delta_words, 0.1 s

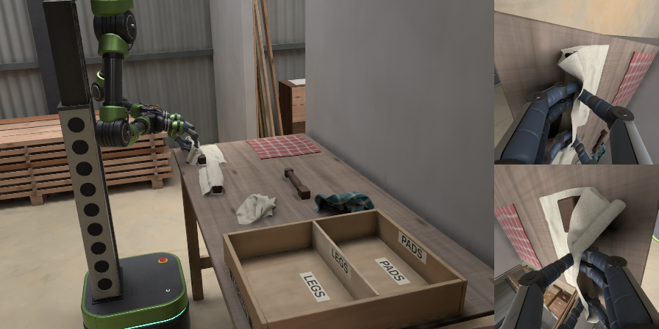R -263 627 1931, 56 80 21, -80 59 -11, 0, tips 0 -10 144, 12 3 145, -12 3 146. L -289 628 2039, 60 80 5, 77 -59 24, 0, tips 0 9 143, 12 -4 145, -12 -3 145. Base. Camera 685, -2 35 94, 100 4 0

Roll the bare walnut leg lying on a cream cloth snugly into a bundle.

R right 6 down 1 away 2 tipnear 1 ccw 1 tipleft 6t500504498i500499500m500495498 L right 7 down 1 away 2 tipnear 1 cw 1 tipleft 6t500497499i500503499m500504498 B500500500
